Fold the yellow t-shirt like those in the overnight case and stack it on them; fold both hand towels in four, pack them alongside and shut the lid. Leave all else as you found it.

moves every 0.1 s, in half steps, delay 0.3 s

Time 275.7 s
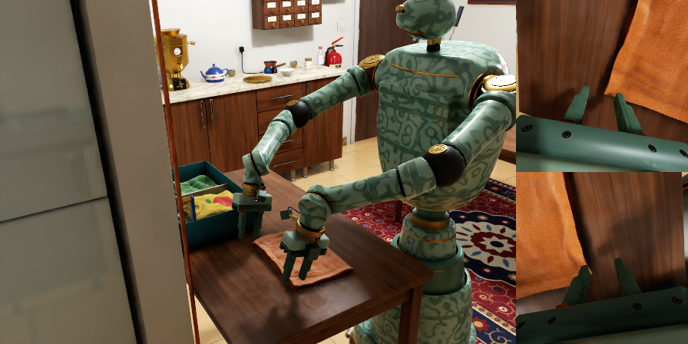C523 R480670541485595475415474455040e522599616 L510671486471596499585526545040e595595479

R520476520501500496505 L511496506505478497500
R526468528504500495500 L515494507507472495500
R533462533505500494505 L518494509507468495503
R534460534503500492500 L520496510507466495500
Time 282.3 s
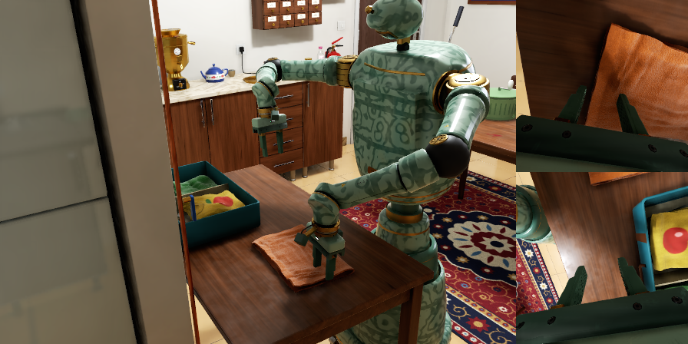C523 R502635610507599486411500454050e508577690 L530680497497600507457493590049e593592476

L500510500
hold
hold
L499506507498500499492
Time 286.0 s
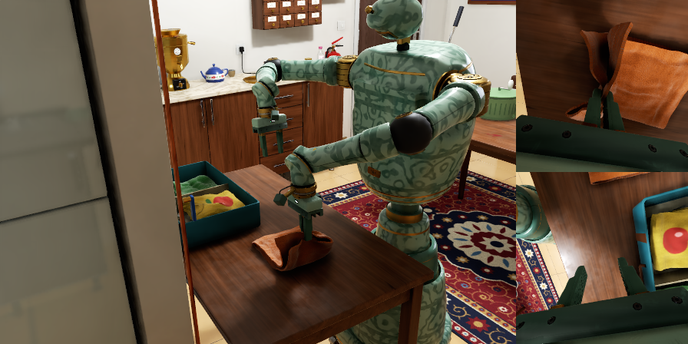C523 R502635610507599486411500454050e508577690 L520662518505600491457510590006e574579490

L482492542492500497500
L481498541492500497500
L482504539492500497500
L483508538492500497500
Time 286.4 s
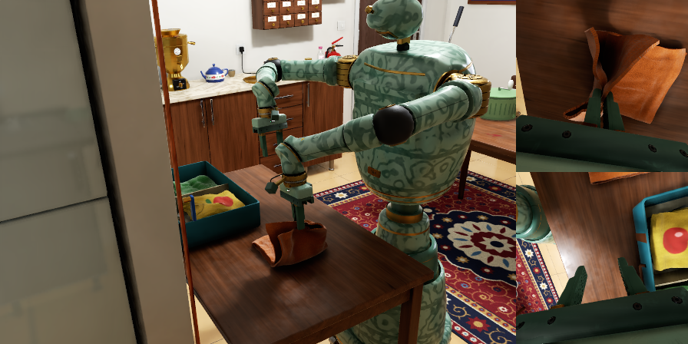C523 R502635610507599486411500454050e508577689 L516659527507599486458516589006e567577499

L483510538492500497500
L484514536492500497500
L486520537492500497500
L486524535492500497500
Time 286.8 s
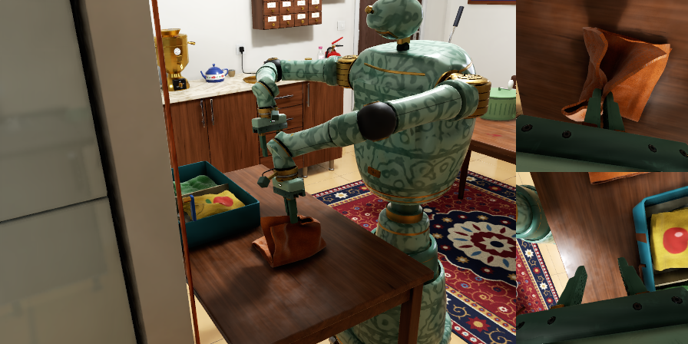C523 R502635610507599486411500454050e508577690 L512660536510598481458522588006e561579510

L485526532492500497500
L488530529492502497500
L489534527492502497500
L489536524492500497500
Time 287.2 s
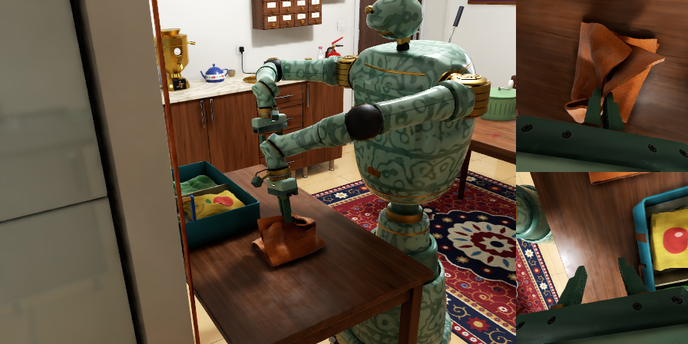C523 R502635610507599486411500454050e508577690 L509665543513596476459528587006e557584522

L490536523494500498500
L492532517493500499500
L496526512493500499500
L498520509496500499500
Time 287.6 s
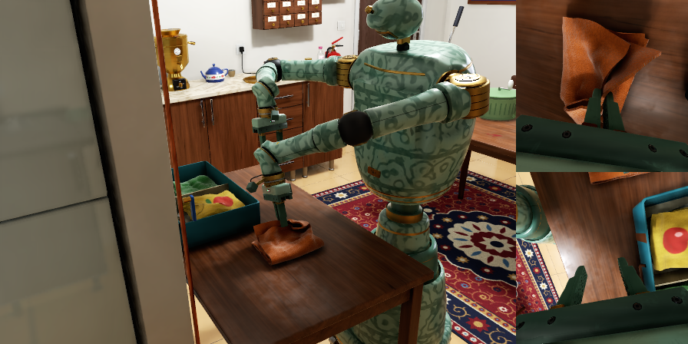C523 R502635610507599486411500454050e508577690 L506672549516594471460533585006e556593536

L499514504
L499508502498500499500
hold
hold
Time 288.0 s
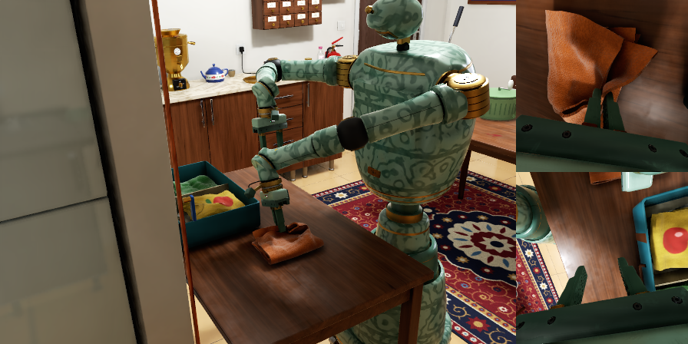C523 R502635610507599486411500454050e508577690 L505678551517593467460537584006e557598544

hold
hold
hold
hold
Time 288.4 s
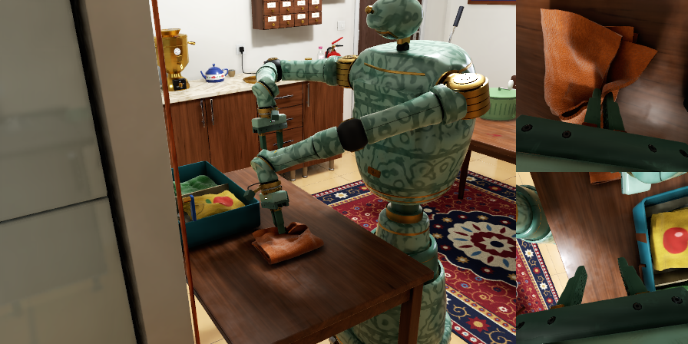C523 R502635610507599486411500454050e508577690 L505679551518593467460537584006e557599546

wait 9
L498500506514500508516
L496498512527500514528
L496498515533500516500
L496500518532500517500
L494498523525500514500
L493498528520500510500
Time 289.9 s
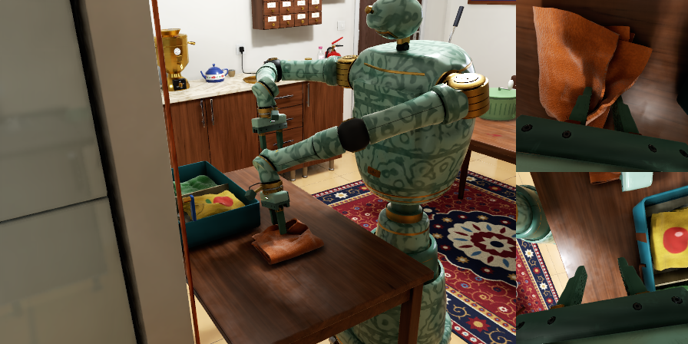C523 R502635610507599486411500454050e508577690 L504679553511597479459523588034e557595532

L492500529518500509500
L492500529517500508500
L492500529517500508500
L492494527517498508503
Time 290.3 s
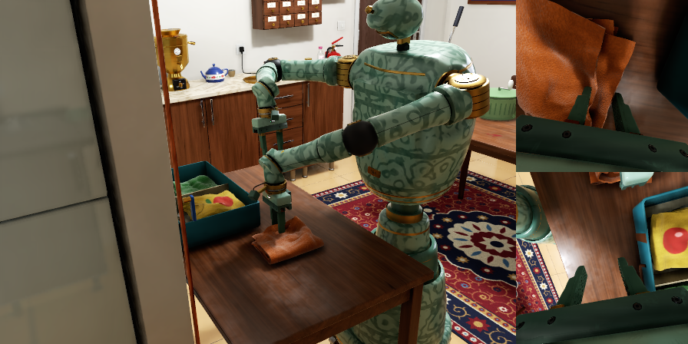C523 R502635610507599486411500454050e508577690 L503679558501600497457503590034e558595524

L499472514
L502450504503500502503
L504438498
L508438493
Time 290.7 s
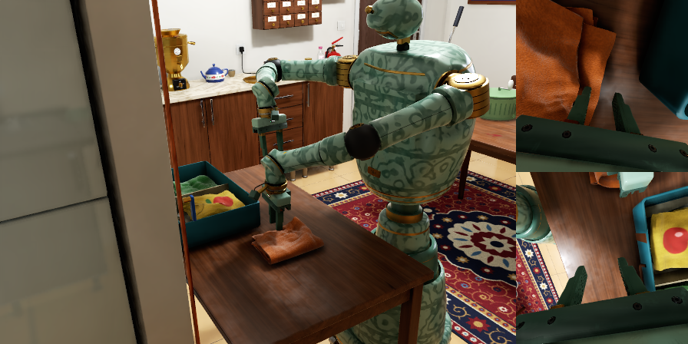C523 R502635610507599486411500454050e508577690 L501678564496600509457490590037e559595522

L520452475498500499500
L532466456497500498504
L538472446495500496500
L538474446495500496500
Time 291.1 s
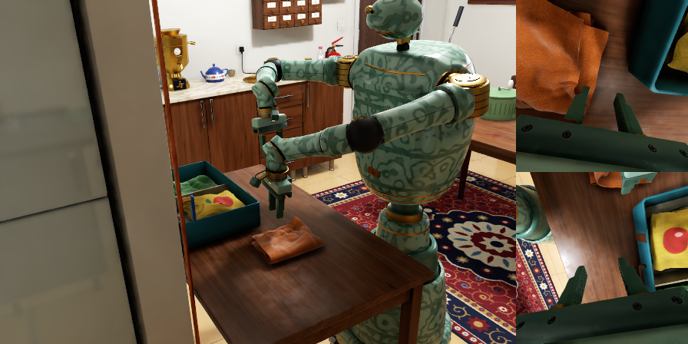C523 R502635610507599486411500454050e508577690 L502665563495599509457489590040e559587515

L538474446495500496500
L537476450
L522486469497502498500
L509496489498502499503
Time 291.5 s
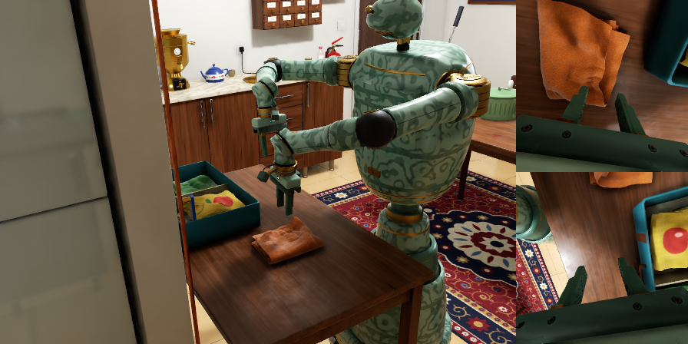C523 R502635610507599486411500454050e508577690 L510659552496600506457493590044e565581503

hold
hold
hold
hold
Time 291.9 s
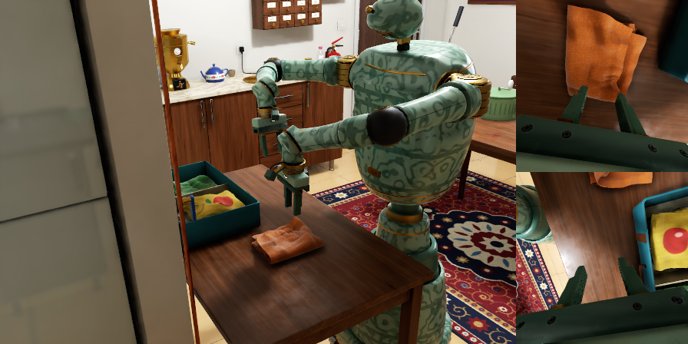C523 R502635610507599486411500454050e508577690 L514656546497600505458494590047e567579499

R503500492502504501500 L508494493500502500500
R505500487502508501500 L514490485500506500500
R510500477502512504500 L523484474502510501500
R513502470503518505500 L530480468503514502503
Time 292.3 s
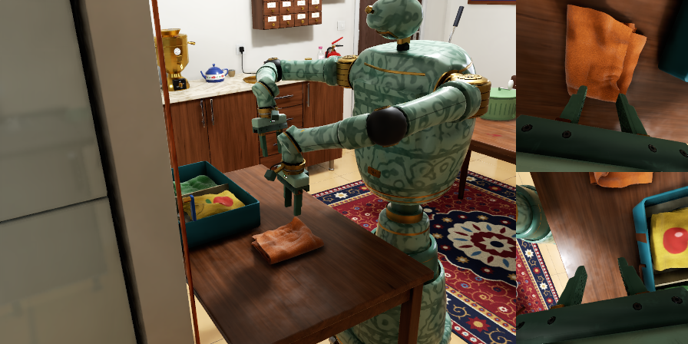C523 R502635610507599486411500454050e507577689 L514656546497600505458494590047e567579498

R515502461505522504500 L538476458502518504500
R516504457505526507503 L543472452502522504500
R519504454505528507500 L547470450503522505500
R520504452505528507500 L548470449505522504500
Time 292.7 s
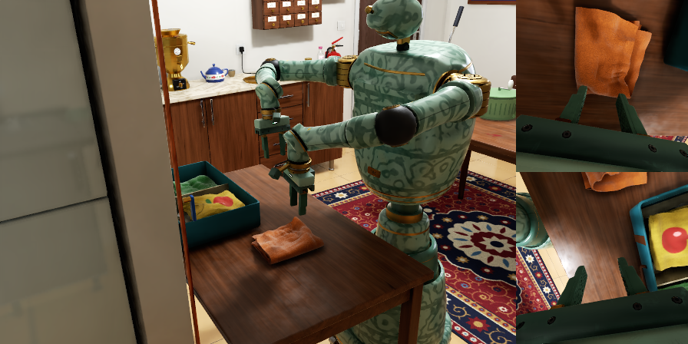C523 R504636605503599488407498464050e504577682 L519653540496600506466493594050e574576489

R519502454505528507500 L548470449503524502500
R517502455505526507500 L547470450502524504503
R519502454505528507500 L547470450502522504500
R519502454505528507500 L547470450503522502503
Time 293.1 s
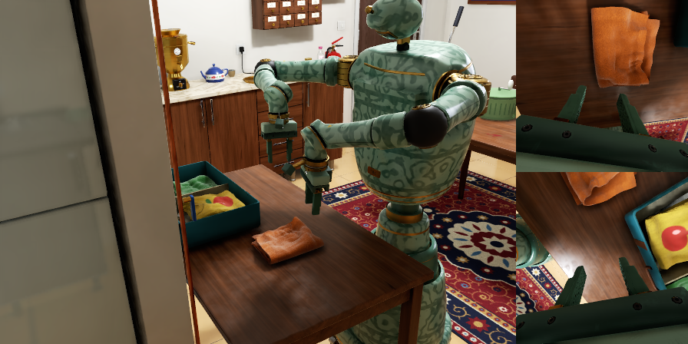C523 R508637594496600492401495484053e499574668 L529646529494599510483489598050e588574478

R517504455505528507500 L547470450503522502500
R516506454503528505500 L545470452502522504500
R513510454500528503500 L540474458502522507500
R507512455498528503500 L536478464502522507500
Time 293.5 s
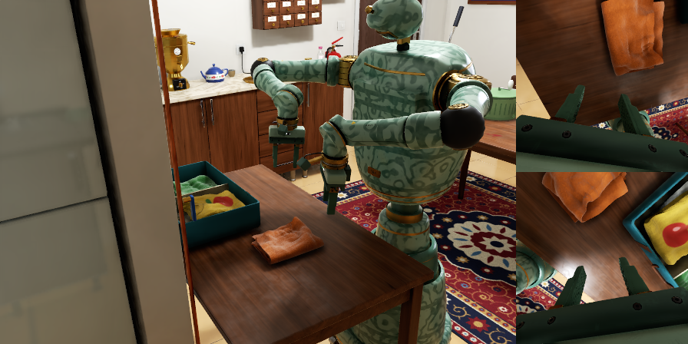C523 R511637584490599497401490505053e497571651 L540640518492599513501487599054e604572470

R503516454496528502500 L527484473501522508500
R504516452496528502500 L519488479501522511503
R504516452496528502500 L516490482501522511500
R504514452496528502500 L516490482501524511500
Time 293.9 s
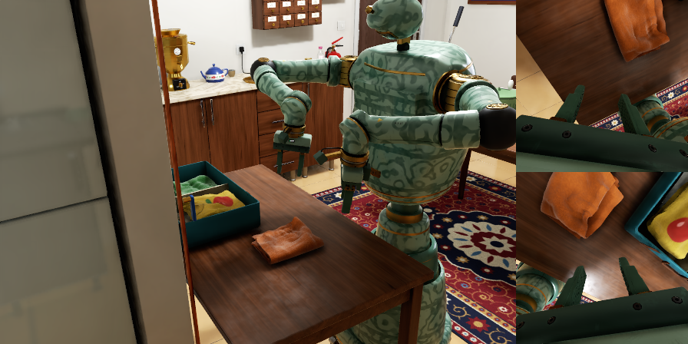C523 R513640574487599500404487526053e498570639 L548634509489598516518486597054e618572466

R505514455496528502500 L516488482501524511500
R505516455496528502500 L516488482501522511500
R504516452496528502500 L516488482503522512500
R504516452495528503500 L518490484503522512500
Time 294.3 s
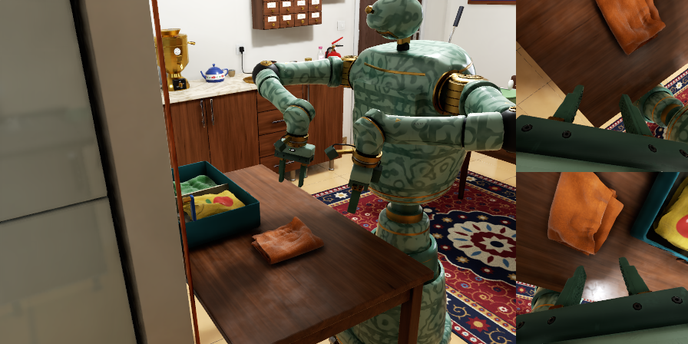C523 R514644563486599501413487547053e500571627 L551632505484597520537487592057e627574465

R504516452495528503500 L518488484500522513500
R503516454496528502500 L518488484500524513500
R504520452496526502500 L516488482501524511500
R507530449496526502500 L516488482501522511500
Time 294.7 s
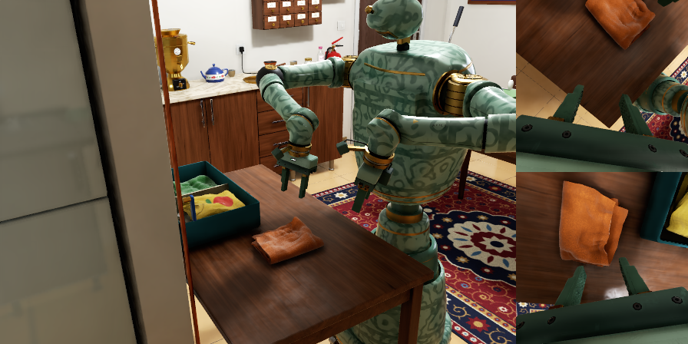C523 R515647552484599501425487565053e504573617 L555630501479595524553490584057e636575465

R508544448496526502500 L518490484503522512500
R508554448496526502500 L518488484503522512503
R509560446496524502500 L519488482500524513500
R509562449496522502500 L518488484500524513500
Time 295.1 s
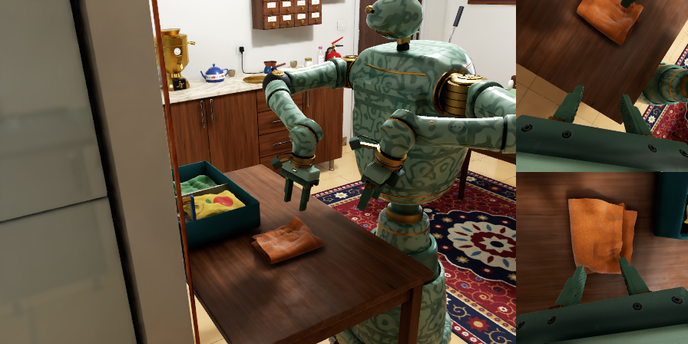C523 R515653542484599502440488579053e510578606 L559627497475592529567495574057e644575465

R507568462496516502500 L518488484503522512500
R503570480496508502500 L518490484501522511500
R501566493 L515490487500520510500
R501558498 L511490489501516508500
